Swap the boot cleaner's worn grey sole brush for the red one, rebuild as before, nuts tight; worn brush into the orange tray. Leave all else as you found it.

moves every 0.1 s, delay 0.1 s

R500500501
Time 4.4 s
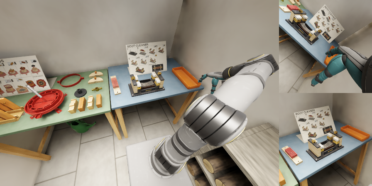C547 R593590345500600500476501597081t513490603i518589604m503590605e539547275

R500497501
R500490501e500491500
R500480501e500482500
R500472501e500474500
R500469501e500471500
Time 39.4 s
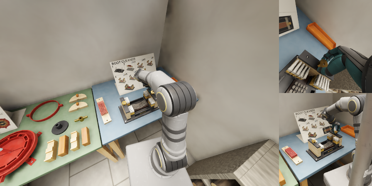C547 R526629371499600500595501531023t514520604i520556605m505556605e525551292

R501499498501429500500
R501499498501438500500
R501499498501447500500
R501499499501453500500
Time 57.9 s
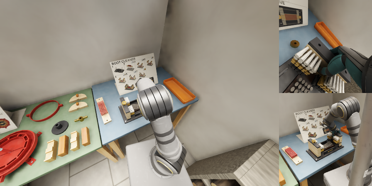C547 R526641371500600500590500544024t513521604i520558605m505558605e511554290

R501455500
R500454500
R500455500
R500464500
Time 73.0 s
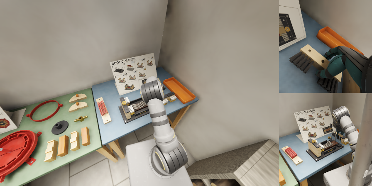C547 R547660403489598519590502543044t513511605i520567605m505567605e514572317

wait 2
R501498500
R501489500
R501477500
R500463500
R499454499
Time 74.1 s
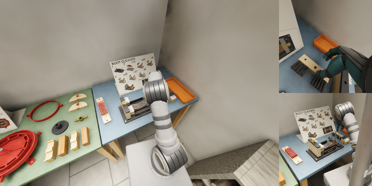C547 R546641402489598519590502543045t513511605i520568605m505568605e516564310

R456467467496507498500
R447475460495508498500
R442481455495509498500
R439484453494509498500
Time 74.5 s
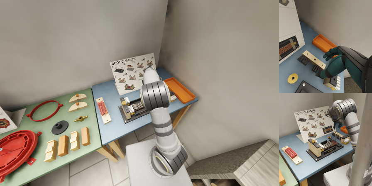C547 R533630393492598516593502537045t513510605i520568605m505568605e513558300

R438485452494509498500
R438486452494509498500
R438486452494509498500
R438486452494509498500
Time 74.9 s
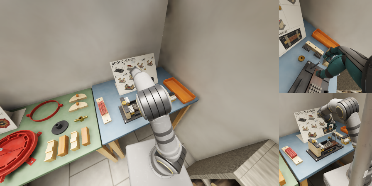C547 R517626380495599512596502529046t513510605i520568605m505568605e510554291

R437485452494509498500
R437486452494509498500
R437486452494509498500
R438487452494509498500
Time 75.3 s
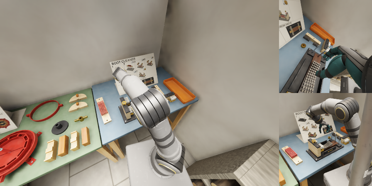C547 R496621363498600507598501519046t513510605i520568605m505568605e507554286

R441491455494508499500
R448498459494507499500
R462507470496505499500
R476514481
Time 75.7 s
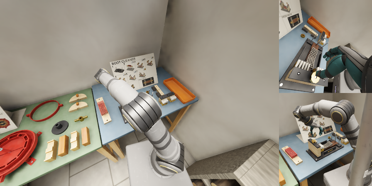C547 R478619350500600502599500510046t513510605i520568605m505568605e502556284

R489513491499502500500
hold
hold
hold
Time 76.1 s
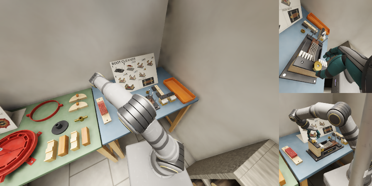C547 R474622346500600500600500508046t513510605i520568605m505568605e499558284

hold
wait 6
R501506501500506500500t500502500i500499500m500499500
R501512501500513500500t500507499i500497500m500497499
R501515501500522500500t500502500i500498500m500498500
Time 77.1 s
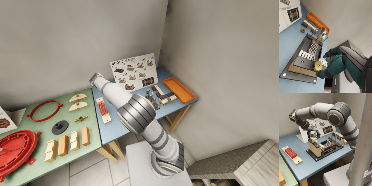C547 R474623346500600500600500506044t513511605i520568605m505568605e498558284

R501515501500530500500t500504500i500498500m500498500
R501512501499540500500t501511499i500494500m500494500
R501509501499547500500t500502500i500496500m500496500
R501507501499548500500t500503500i500496500m500496500
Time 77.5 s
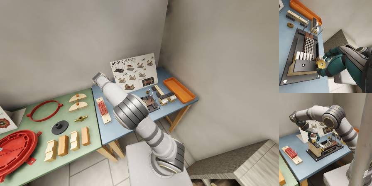C547 R474628346500600500596500473031t513519604i520563605m505563605e494562288

R501506501500545500500t500498500i500496500m500496500
R501504500500532500500m500496500
R501502500i500496500m500496500
Rt500501500i501500500m500500501
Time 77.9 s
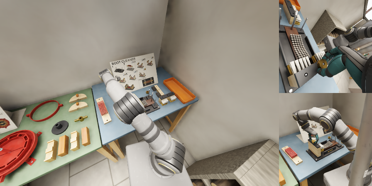C547 R474630346500600501576500434029t513517604i520559605m505559605e491568295

Rt501508499i500497499m500497499
Rt501515497i499494499m500494498
Rt501512498i499495499m500495498
Rt501512497i499494499m500494498
Rt501513497i499493498m500493498
R501499501500497500500
R501499501500478500500t501514497
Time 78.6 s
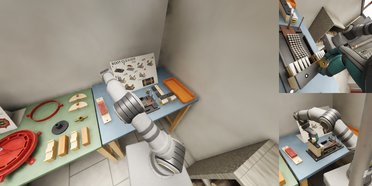C547 R474630346500600500573500432025t513520604i520558605m506557605e492568296

R501500501500456500500i500493499
R501500500500438500500
R502499500500429500500t501515496i499491498m499492497
R502500501500426500500t501516495
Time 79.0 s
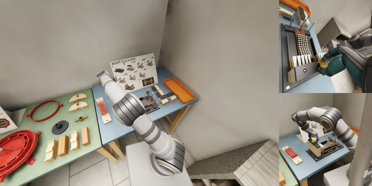C547 R474630346500600500592500460024t513521604i520558605m506557605e492565291

R501500501500425500500t501517495
R501500501500425500500t501518495i499491498
R501500500500424500500
R501500500500424500500
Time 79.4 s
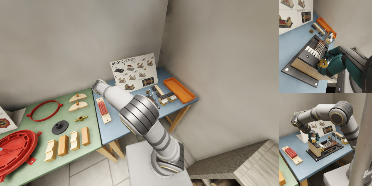C547 R474630347499600500593501537024t512520604i520557605m504556605e502555281

R500500500500424500500
R500500500501424500500
R500500500501425500500
R500500499501427501500
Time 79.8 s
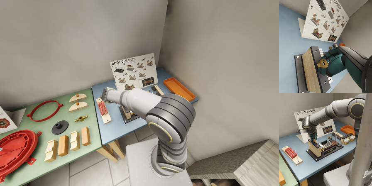C547 R474630347500600499538501593023t512521604i520557605m504556604e520548276

R500499499500431501500e545498496
R500499500501435501500e541502506
R500498500501439501500i498489497
R500498501501441501500
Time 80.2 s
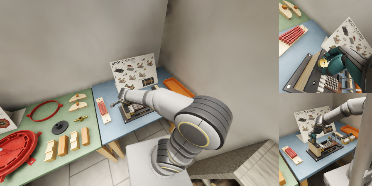C547 R474630346501600499464501593023t512523604i520559606m504558605e535547273

R500498501500438501500e563526557
R500499500499433501500
R500501500499428501500
R499504499499425500500
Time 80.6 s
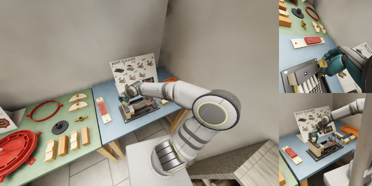C547 R474628346501600501415500552023t511522604i520559606m504558605e552553286

R500504499499424501500
R500503499499423500500
R500503499499423500500
R500502499499423500500t504517495
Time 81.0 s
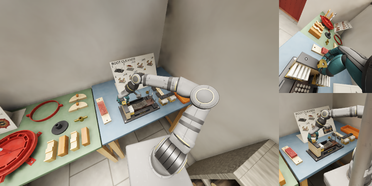C547 R473629346500600501403500476023t511521604i519557605m504557605e562574311

R501502499499424500500
R501502499499424500500e438523531
R501502499499424500500e435511519
R501501499500424500500t503514496i499493498m501496499e435501510
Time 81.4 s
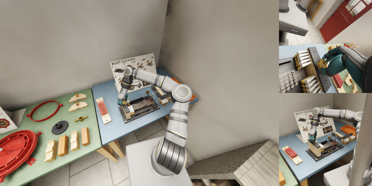C547 R473629346500600501450501413023t511520604i519557605m504556604e548586326

R502501499500425500500t501505499i500498500m500499500e439490499
R502500499500439500500t499500500i500501500m500501500e453484493
R503498499500460500500t499499500i500502500m500502500
Rt499499500i500502500m500503500
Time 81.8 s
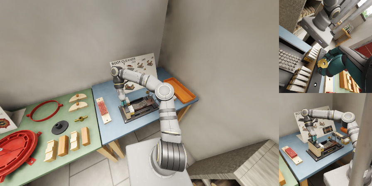C547 R474630346500600500526500403025t512519604i519557605m504556604e530585328

Rt500499500i500503500m500503500
Rt500496499i500505500m500506500
Rt501496500i500505500m500506501
hold
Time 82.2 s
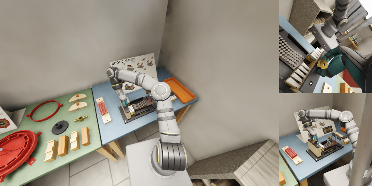C547 R474630346499600500542500409032t512515604i519561605m504560604e526583327

Rt501500500
Rm501501500
hold
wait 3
R500500501500522500500
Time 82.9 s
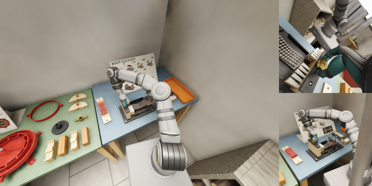C547 R474629346500600500542500409038t512514604i519564605m505565605e527583327

R500500501500544499500
R501499501500564499500e539486492
R501499500499572500500
R501498500499575500500i501501500
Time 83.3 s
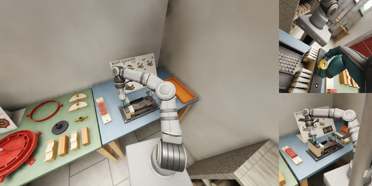C547 R474630346500600501500501400038t513514604i519564605m505565605e532581326

R500499500499576500500e551467468
R500498501499576500500
R500499501499577501500
R501500501499577501500e525454439
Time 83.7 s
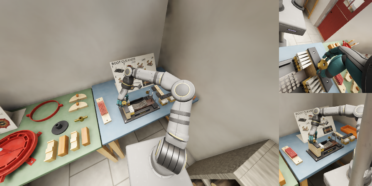C547 R474629346501600501429501429039t513514604i520565605m505565605e547572318

R501500501499577501500
R501500501500577501500
R502500501500575500500
R503503501500569500500
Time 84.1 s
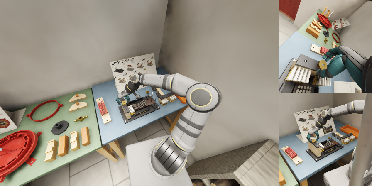C547 R473628346500600500400500503039t513514604i520565605m505565605e552558299

R503505501499561500500e461475441
R502507501499555500500e466486456
R501505501499551500500e472492467
R500503500500549500500
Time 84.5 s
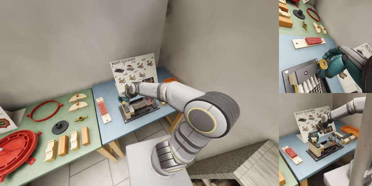C547 R474629346500600500423501564039t513514604i520565605m505565605e541548278

R499502500500548500500
R499501500500552500500
R500500501501557500500
R500499502502564500500
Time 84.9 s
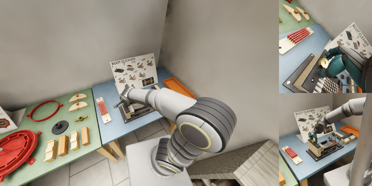C547 R474630346501600498458502591039t513514604i520565605m505565605e534547272

R500498503502569500500
R499498503502573500500
R499498502502575500500
R499499500501576499500
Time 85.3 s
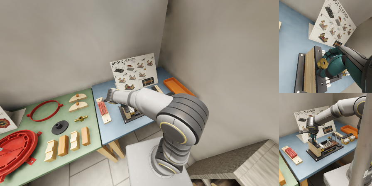C547 R474629347500600499535501594039t513514604i520565605m505565605e524547275

R500500499500576499500e443522525
R499500499500576499500
R499500499500576499500
R499499499500575499500t500504500i500495500m500495500
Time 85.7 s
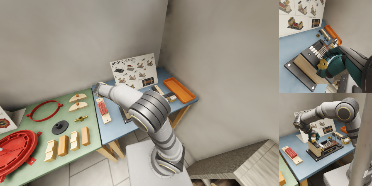C547 R474630346499600500592501539039t513514604i520565605m505565605e507553283

R499499500499575500500
R500499500499575500500t500504500i500495500m500495500
R500500501499575500500t500504500i500496500m500495500
R500499501499563500500i500496500m500495500
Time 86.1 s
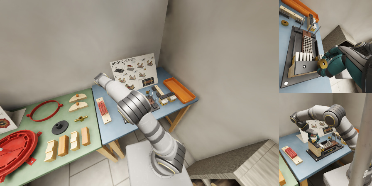C547 R474630346500600501592501460029t513517604i520560605m505559605e496563292

R500499501499542500500t500503500i500496500m500495500
Rt500499500i499495500m500501500
Rt501506499i499498499m500497499
Rt502513497i499495498m499494497
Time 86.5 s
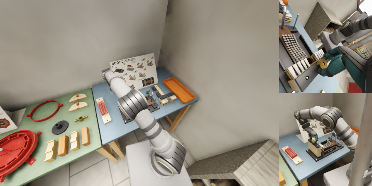C547 R474630346501600500565500424027t512518604i520557606m506557605e495568299

Rt502514497
Rm500494498
R501499500500488500500i499493498m500493498
R501499500500467500500i499493499
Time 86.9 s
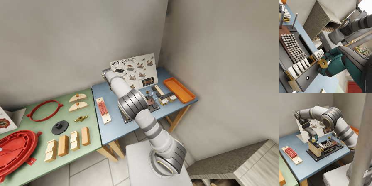C547 R474630346500600500564500423024t512520604i520557605m505556605e495568299

R501499500500446500500t502513497
R501499501500433501500
R501500501500427500500t501514497i499493498
R501500501500425500500i499492498
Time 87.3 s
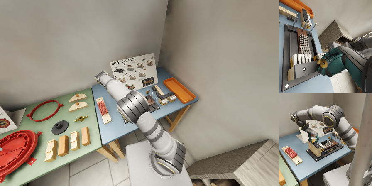C547 R474630346500600500594500466023t513520604i520557605m505555605e495564294

R501499501501424500500t501515496m500493498
R501499501500424500500t501517495i498491497m500492497
R501500501500424500500
R500500501500424500500t502518495
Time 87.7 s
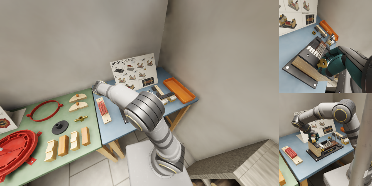C547 R474630346499600500594501535023t512520604i520557605m505555605e504555284

R500500500501424500500i499491498
R500499500501424501500
R499500500501426501500
R499500499500428501500
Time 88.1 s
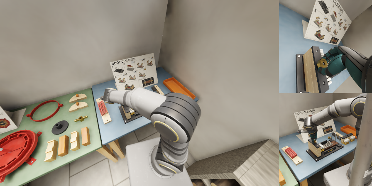C547 R474629347500600500530501595023t513521604i520557605m505555605e520548276

R499500499500432500500
R499499499501439501500t500517495i499490497e531500498
R499499500501445501500
R499499500501449501500t500515496i499488497m500490497
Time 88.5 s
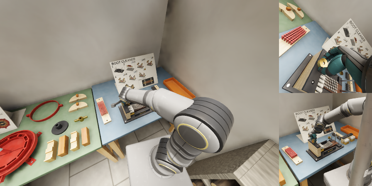C547 R474630346501600498467502595023t513522604i520558605m505557605e533547272

R499499501501449501500e527506525
R499498500501447501500
R499498500500443502500
R499499499499436501500
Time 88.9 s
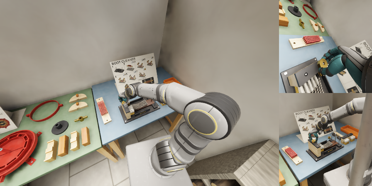C547 R474629346501600501419500558023t511522604i521557605m505556606e541548277

R499500499498430501500
R499501499499426500500t504516495i498490497
R500501499499424500500
R500501498499424500500e489550569
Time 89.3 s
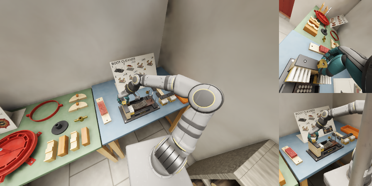C547 R473629346500600501400500499023t510520604i520556605m504555606e554558298

R501501498499424500500
R501500498499424499500
R501500499499424499500t503519495i499493498m501493497
R502500499499424499500e444531532
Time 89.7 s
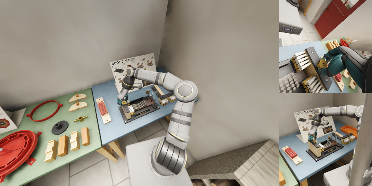C547 R473629346499600501439500421023t512519604i520555605m504554605e550573318

R502500499499424499500t501511498i499496499m500497499e441522520
R502500499500424499500t500501500i500499500m499500500
R503500499500435499500t500499500i500501500m499501500
R503499499500456499500t500499500i500501500m500502500
